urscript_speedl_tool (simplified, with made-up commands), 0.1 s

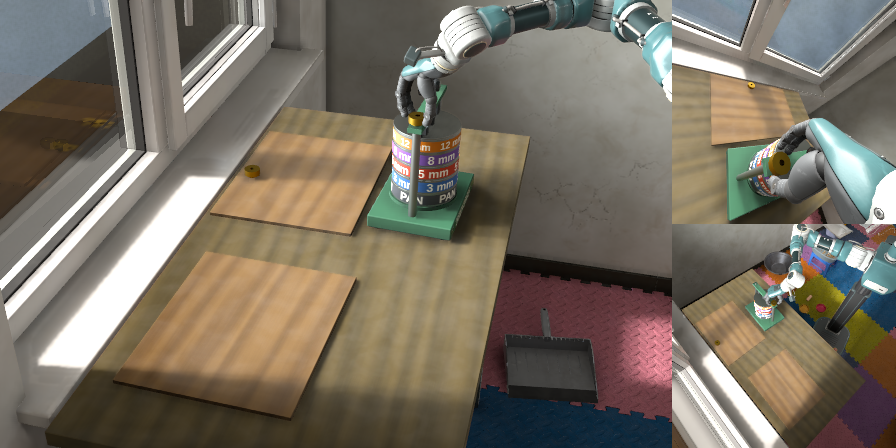R 159 793 1635, 1 100 0, -55 0 83, 41, tips 15 19 124, 24 74 125, 7 74 125, -10 41 64, -22 39 57. Base. Camera 1052, 0 54 84, 100 0 0

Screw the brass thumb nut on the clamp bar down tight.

speedl(in_tool([-0.002, -0.005, -0.004, -0.04, -0.02, -1.96]), a=5)
rq_move(147)
set_thumb([0.000, 0.000, 0.000])
set_index([0.000, 0.000, 0.000])
set_middle([0.000, 0.000, 0.000])
set_ring([0.000, 0.000, 0.000])
set_little([0.000, 0.000, 0.000])
set_base([0.000, 0.000, 0.00])
